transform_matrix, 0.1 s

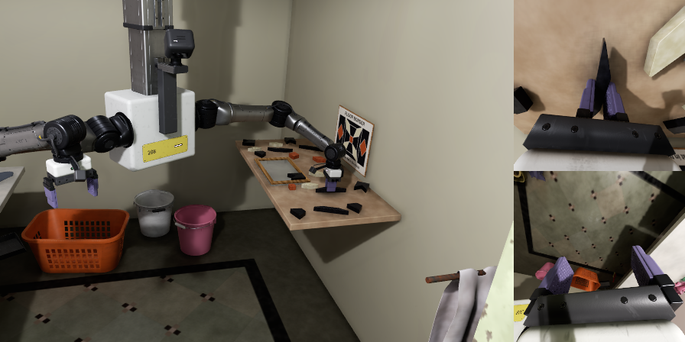R 378 -493 1131, 0 0 -100, 0 -100 0, 94. L 469 619 853, 0 0 -100, -78 62 0, 17. Base. Camera 1373 -891 1636, -62 69 -39, 73 69 6
right matrix: 1.000 0.002 -0.001 0.378 0.002 -1.000 -0.002 -0.493 -0.001 0.002 -1.000 1.131; gripper: 0.094
left matrix: -0.621 -0.784 -0.003 0.469 -0.784 0.621 0.001 0.619 0.001 0.003 -1.000 0.853; gripper: 0.017
base: 0.000 0.000 0.000

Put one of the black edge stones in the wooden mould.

right matrix: 1.000 0.002 0.000 0.378 0.002 -1.000 -0.002 -0.492 0.000 0.002 -1.000 1.131
left matrix: -0.535 -0.845 -0.003 0.459 -0.845 0.535 0.001 0.623 0.001 0.003 -1.000 0.878; gripper: 0.008
